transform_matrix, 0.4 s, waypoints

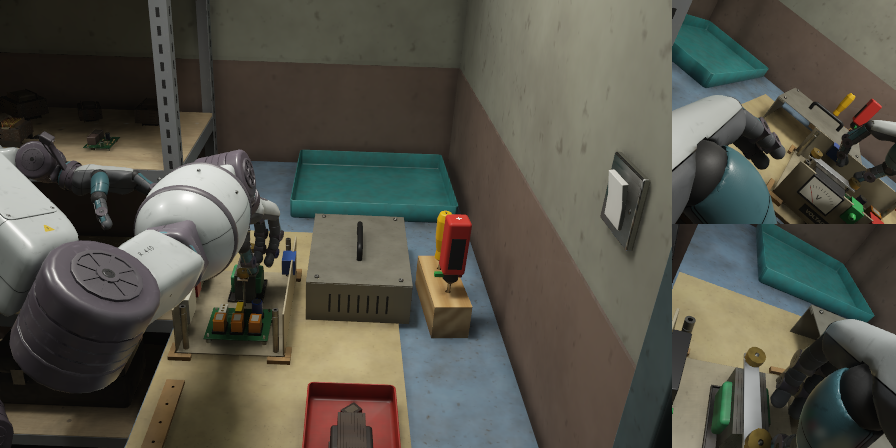R 563 -211 907, 1 0 -100, 86 52 1, 24, tips 17 39 152, 33 84 155, 9 83 155. L 417 43 936, 7 -92 -39, -100 -7 0, 105, tips 21 5 153, 30 -121 155, 6 -121 154. Base. Camera 76 -1203 1549, 50 74 -45, 84 -54 3
right matrix: -0.516 0.857 0.012 0.563 0.857 0.516 0.003 -0.211 -0.003 0.012 -1.000 0.907; gripper: 0.024; thumb: 0.017 0.039 0.152; index: 0.033 0.084 0.155; middle: 0.009 0.083 0.155
left matrix: 0.030 -0.997 0.066 0.417 -0.390 -0.072 -0.918 0.043 0.920 0.002 -0.391 0.936; gripper: 0.105; thumb: 0.021 0.005 0.153; index: 0.030 -0.121 0.155; middle: 0.006 -0.121 0.154
base: 0.000 0.000 0.000

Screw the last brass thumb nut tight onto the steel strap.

right matrix: -0.515 0.857 0.008 0.539 0.857 0.515 0.005 -0.210 0.000 0.009 -1.000 0.905; gripper: 0.036; thumb: 0.022 0.027 0.154; index: 0.033 0.083 0.155
left matrix: 0.029 -0.997 0.066 0.417 -0.390 -0.072 -0.918 0.043 0.920 0.001 -0.391 0.936
